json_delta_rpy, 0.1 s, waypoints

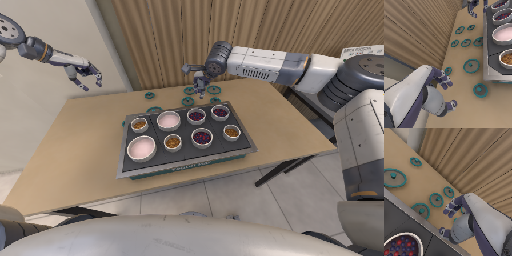R 632 0 164, -1 0 -100, 93 37 -1, 32, tips 15 24 124, 24 71 126, 6 70 125, -10 41 66, -21 39 60. L 560 439 237, -1 0 -100, -78 63 0, 33, tips 15 -22 124, 23 -70 126, 6 -71 125, -10 -40 66, -22 -39 60. Base. Camera 125 5 535, 62 4 -78, 6 -100 0

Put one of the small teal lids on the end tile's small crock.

{"right": {"position": {"x": 81.1, "y": -60.1, "z": -17.3}, "rotation": {"roll": -0.3, "pitch": -0.4, "yaw": -9.4}, "grip": 0.34, "thumb": {"thumb_x": 0.1, "thumb_y": -0.5, "thumb_z": 0.1}, "index": {"index_x": 0.0, "index_y": 0.1, "index_z": 0.1}, "middle": {"middle_x": 0.0, "middle_y": 0.4, "middle_z": 0.1}, "ring": {"ring_x": 0.0, "ring_y": 0.0, "ring_z": -0.2}, "little": {"little_x": 0.1, "little_y": 0.1, "little_z": -0.4}}, "left": {"position": {"x": -0.3, "y": 0.1, "z": -0.3}, "rotation": {"roll": 0.0, "pitch": 0.0, "yaw": -0.4}, "grip": 0.34, "thumb": {"thumb_x": 0.5, "thumb_y": -0.1, "thumb_z": -0.3}, "index": {"index_x": 0.1, "index_y": -0.1, "index_z": -0.4}, "middle": {"middle_x": 0.0, "middle_y": -0.3, "middle_z": -0.2}, "ring": {"ring_x": 0.0, "ring_y": 0.0, "ring_z": 0.3}, "little": {"little_x": 0.2, "little_y": 0.0, "little_z": 0.1}}, "base": {"forward": 0.1, "left": -0.1, "turn_left": 0.0}}
